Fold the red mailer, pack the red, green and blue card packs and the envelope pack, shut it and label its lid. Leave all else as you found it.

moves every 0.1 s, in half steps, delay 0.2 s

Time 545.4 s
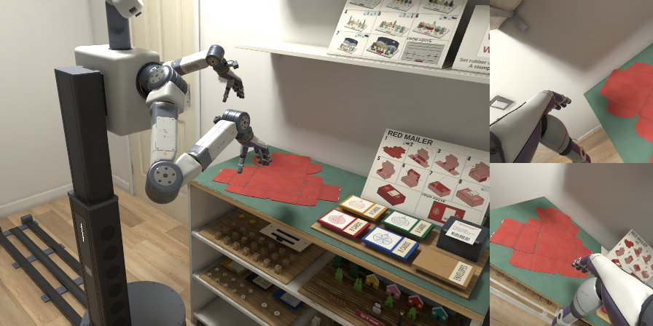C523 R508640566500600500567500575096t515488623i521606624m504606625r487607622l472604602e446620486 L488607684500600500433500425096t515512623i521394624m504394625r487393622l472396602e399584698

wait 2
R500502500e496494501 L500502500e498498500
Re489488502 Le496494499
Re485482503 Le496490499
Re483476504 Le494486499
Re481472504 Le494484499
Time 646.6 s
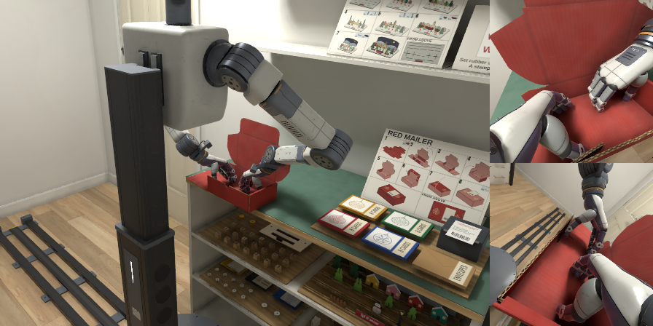C523 R510679584500600501428500569066t516506624i521589625m505584625r488586622l472588609e563597503 L484676601537587466431500428081t516500625i521404626m504404625r488403622l472403606e400588645

Rt500509500
Lt500503499
Rt499508500
Ri500497501m499500501 Lm500499500
Rt499507501 Lt499504500
Rt499506501
Rt500507500
Rt500510500i500496500 Lt499504499
Rt500515499i500494500m500499500 L502500511
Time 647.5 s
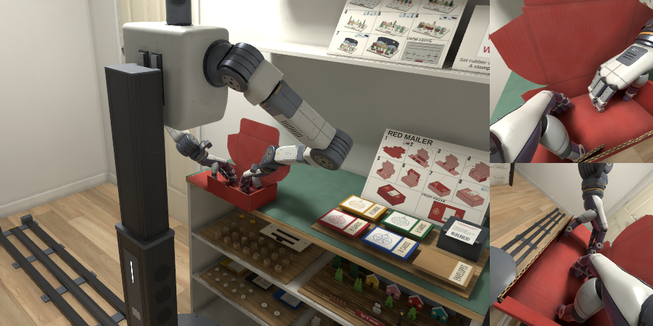C523 R510679584500600501428499569065t516506624i521589626m504584625r488586622l472588609e563597503 L484675601536586465431500428082t516501625i521404626m504404625r488403622l472403606e400587645

L502498546e495476513
Rt500513500 L497494577t499504499
Rt500511500i500494500 L470488579t499502499
Rt500509500i500495500m500499500 L439482562t500498500
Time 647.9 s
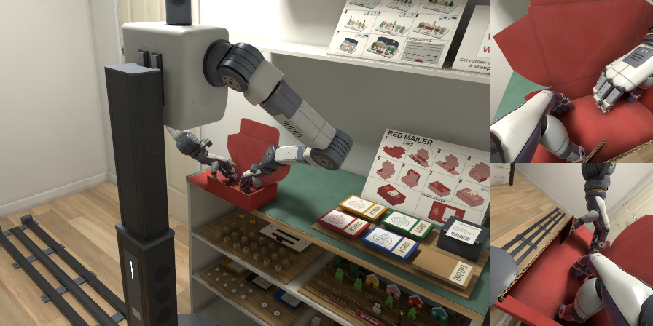C523 R510679584500600501428499569066t516507624i521590625m504585625r488586622l472588609e563597503 L484675606536587466431500428085t515504624i521404626m504404625r488403622l472403606e399586646

Rt500508500i500496500 L420480546e418450498
L417482543e422450493
Rt499507501i500497501m500500501 L437484560e434452493
Rt500506501 L466486578
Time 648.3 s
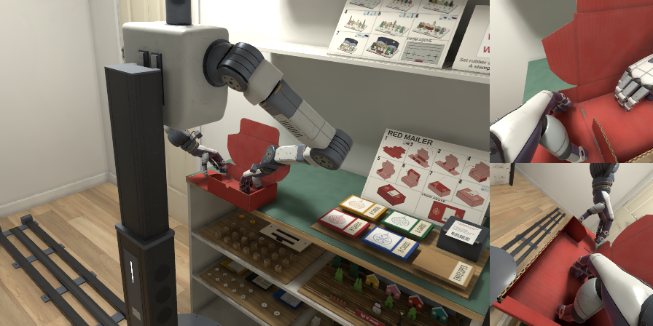C523 R510679584500600501428500569066t516506624i521589625m504584624r488586622l472588609e563597503 L471671617536587466431500428084t515503624i521404626m504404625r488403622l472403606e386576648

Rt500505501i500498501m500501501 L512488585
Rt500508500i500497500m500500501 L550494569
Rt500512500i500495500m500499500 L577500523
Rt500516499i500493500m500498500 L575506478
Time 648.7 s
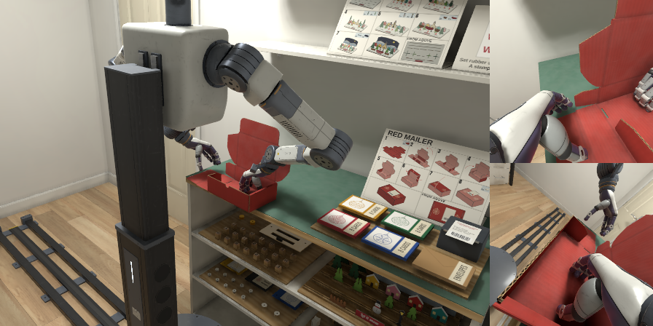C523 R510679584500600501428500569065t516506624i521589625m504584625r488586622l472588609e563597503 L467668632537586465431500428084t515503624i521404626m504404625r488403622l472403606e377568647

Rt500515499 L535510453
Rm500499500 L494514445
Rt500512500i500494500 L471512446
Rt500510500i500495500 L471510446
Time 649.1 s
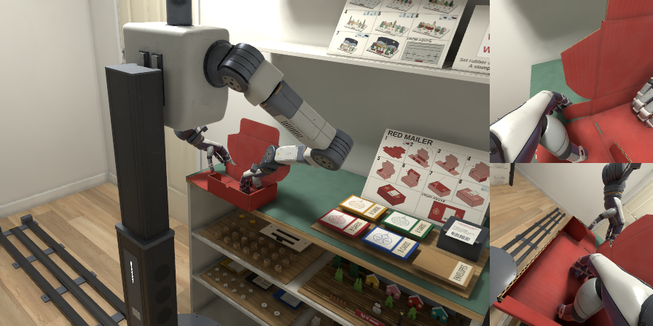C523 R510679584500600501428500569065t516507624i521589625m505584625r488586622l472588609e563597503 L477669627536587465431500428084t515503624i521404626m504403625r488403622l472403606e387572650

Rt500508501i500496501m499500501 L484512443
Rt499507501i500497501 L499516438i500503500
Rt499506501 L520518439e532534495
Rt500508500 L534520448i500504500
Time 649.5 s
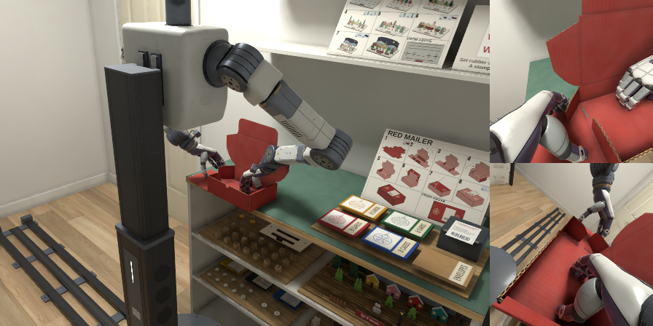C523 R510679584500600501428500569065t516506624i521588625m504584625r488586622l472588609e563597503 L472671616537587466431500428085t515503624i521402625m504403625r488403622l472403606e384576647

Rt500512500i500495500m500499500 L549518462
Rt500517499i500492500m500498500 L559516476i500502501
L568512491t507500501
Rt500516499i500493500 L562508508t505501501e554510506
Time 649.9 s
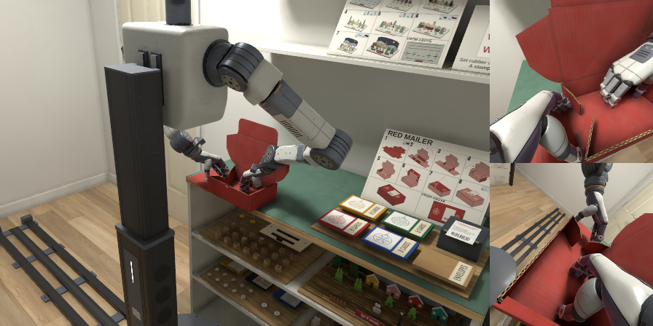C523 R510679584500600501428500569065t516506624i520588625m504583625r488586622l472588609e563597503 L479675606536587466431500428082t510501624i521406625m504403625r488403622l472403606e391583646

Rt500514499i500494500 L542502513t504501500i501499500e535500508
Rt500512499m500499500 Lt503501500i500498499
Rt500508500i501495500
Rt500506500i501496500m500501500 Lt501501500m501497500
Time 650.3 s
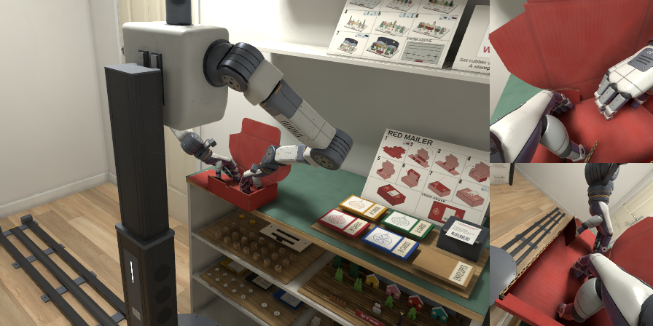C523 R510679584500600501428500570062t516508624i520588625m504583625r488586622l472588609e563597503 L488676606537586465431500428081t516502625i521406626m503406625r488403622l472403606e401587646

Rt500505501i501497501m500502501 Lt500501500i500499500
Rt500504501i501498501 Lm501496500
Rt499503501 Lt499501500
Ri501499500 Lm501495499
Rt499502500 Lt498500500
Lm502495499
Lm502494500
Rt499502500
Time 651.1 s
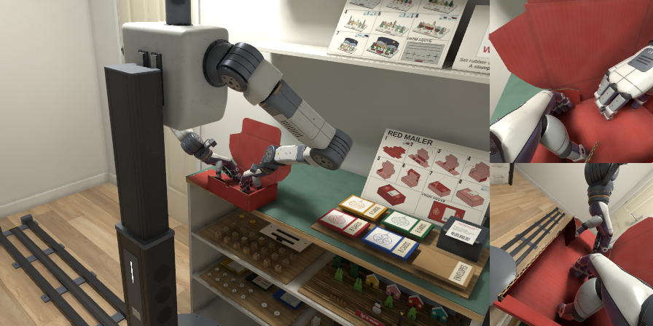C523 R510679584500600501428500570062t516508624i520587625m504583625r488586622l472588609e563597503 L488676606537586465431500427083t516502625i521404625m504406625r488403622l472403606e401587646

hold
Lm501494499
hold
Lm501494499
Lt500501499
L499500506m501493499
Rt499501500 L467496503
L433490508
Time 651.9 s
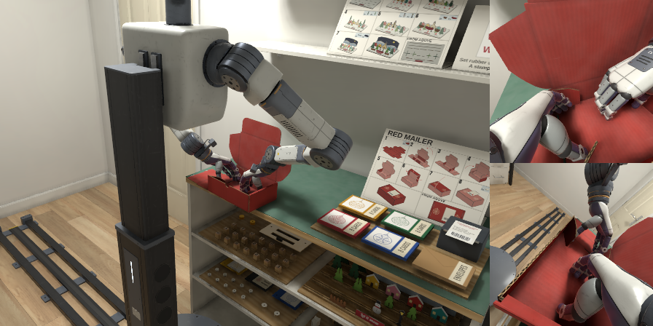C523 R510679584500600501428499570062t516508624i520587625m504582625r488586622l472588609e563597503 L488676606536586465431500427082t515502625i521404625m504405626r488403622l472403606e401587646

R504528491498500500500m500503501 L421486525m500498499e426462502
Rt499501501 L428480545t500502500m499504500e431450505
L442478565m499505501
L456478568t500500501
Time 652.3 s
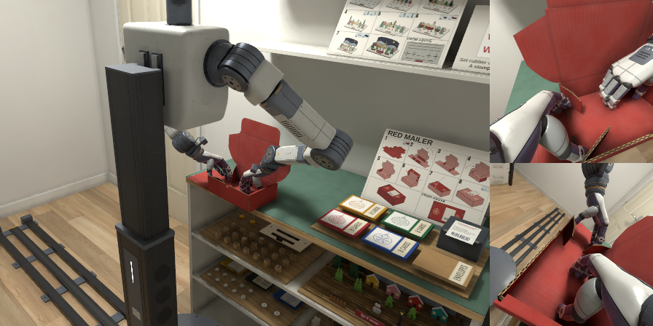C523 R510679584500600501428499570062t516508624i521587625m504583625r488586622l472588609e563597503 L477674608536587466431500428085t515501624i521404625m505399624r488403622l472403606e391583646

L475488548
Lm500501500
hold
hold
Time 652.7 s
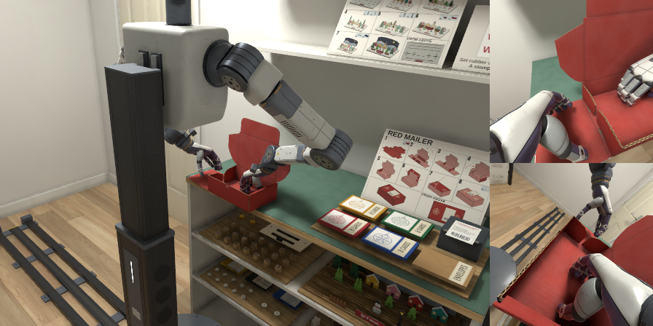C523 R510679584500600501429500570062t516508624i521587625m504583625r488586622l472588609e563597503 L467670619536586465431500428084t515503624i521404625m504403625r488403622l472403606e379573646

hold
L503500505502502502500
L502496519508506512500
L500492535513512523500
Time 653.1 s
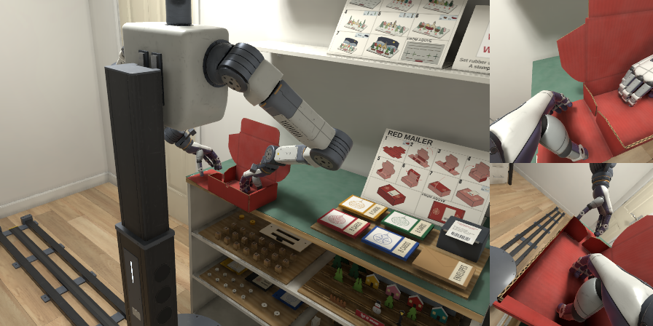C523 R510679584500600501429500570062t516508624i521587625m504583625r488586622l472588609e563597503 L467670619536586465431500428084t515502625i521404625m504404625r488403622l472403606e379573646

L500490545518516531500
L500490545518516531500
L498492545520516531500e541462526
L499492543520516531500e536468520
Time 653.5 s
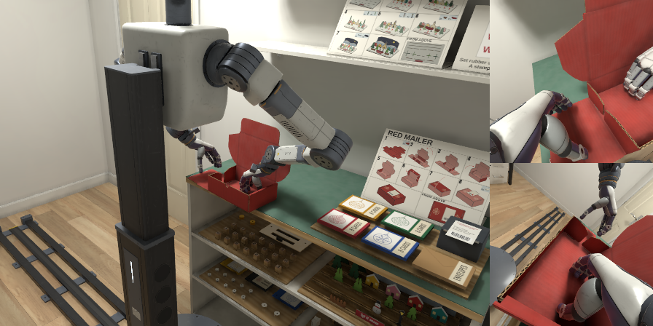C523 R510679584500600501429500570062t516508624i521587625m504583625r488586622l472588609e563597503 L466668625522593471426497433084t515502625i521404625m504404625r488403622l472403606e383567650

L499494543518516531500e535472518
L501502543518516531500e536484514
L507532543515514524500e536514506
L511562535511508517500e533542497
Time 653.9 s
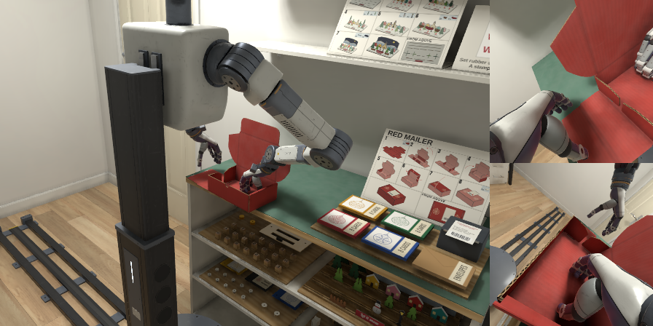C523 R510679584500600501429500570062t516508624i521587625m504583625r488586622l472588609e563597503 L464667634499598482421489440084t515502625i521404625m504404625r488403622l472403606e390560655

R502520490 L504562517504504509500e522544493
R502512490 L496540499e508528493
R502504492 L487520487
R502496492 L480506477
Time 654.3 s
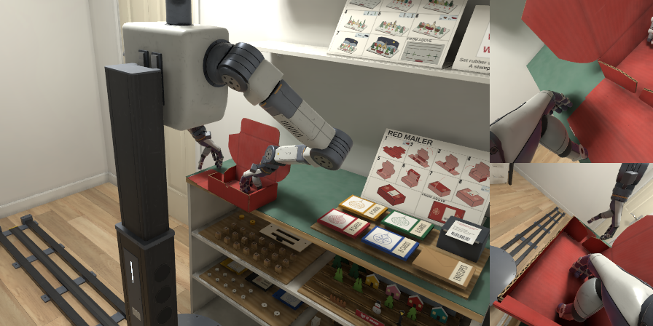C523 R510679584500600501429500570062t516508624i521587625m504583625r488586622l472588609e563597502 L464676640485598490419482445084t515502625i521404625m504404625r488403622l472403606e397566655

R501496494 L472506471
Rt500499500i500499500 L472506471m501504501
L480506481
L490500492i500501500m500505501
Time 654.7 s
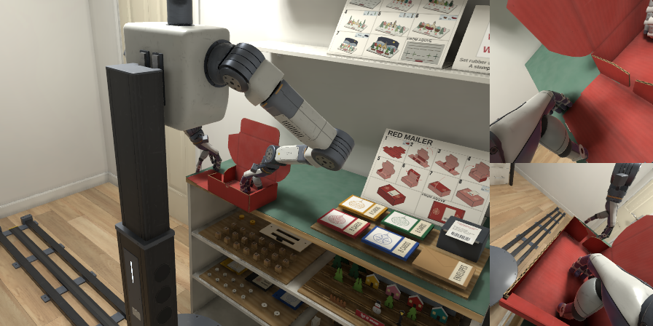C523 R510678583500600500428500570062t515509625i521586625m504586626r488586622l472588609e563597501 L462678637486599491418484445085t515502625i521403625m504401625r488403622l472403606e394568654

R502508502 L498466500m500505501
R500516500 L503434503e471466502
R498522498 L505444505m500499500e473472500
R501528496 L502478502e490490500
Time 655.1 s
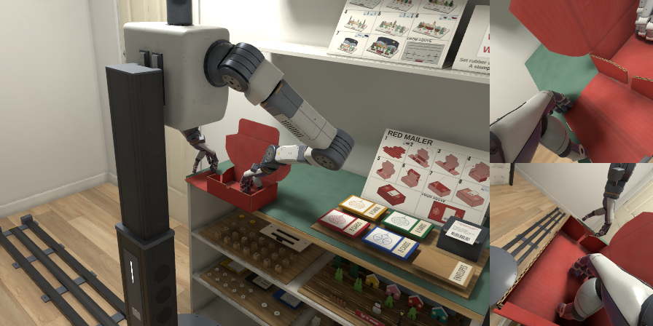C523 R511678583500600500428500570062t515508625i521586625m504586625r488586622l472588609e563597502 L459675635486599491418483445083t515502625i521404625m504405626r488403622l472403606e391567653

hold
R503528495t500502500m499503500
Rm499504501
Rt500503500i500502501m499505501
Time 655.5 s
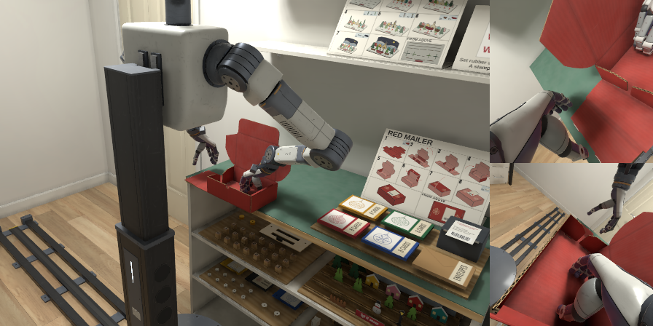C523 R510679584500600501428500570063t515506624i521584625m504583625r488586622l472588609e563597502 L459668635486599491418483445083t515502625i521404625m504405626r488403622l472403606e388563653

Rt500504500
Rm500505501 L500500500495496495500t500490500i500513501m500512500r500511500l500510503
Rt500505501i500503501m500505501 L495498495489488483500l500511503
Ri500503500 L490496490483480474500t500491500i500512500m500512500r500511500
